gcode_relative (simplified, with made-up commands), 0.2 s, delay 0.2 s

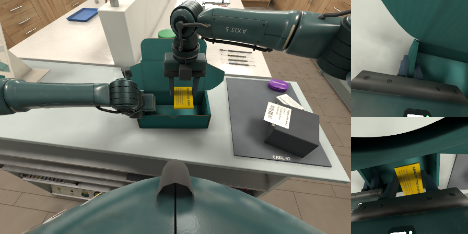R 499 -24 1003, 0 1 -100, 1 -100 -1, 57. L 505 116 925, 59 0 -81, 0 -100 1, 9. Base. Head 0 50. Camera 106 0 1347, 64 0 -76, 0 -100 0

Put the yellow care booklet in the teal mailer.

T1 G91 G1 X0.4 Y-2.9 Z-31.3 A0.0 B-0.1 C-0.5 S55.2
T2 G91 G1 X0.0 Y0.0 Z0.0 A0.0 B0.0 C0.0 S6.9
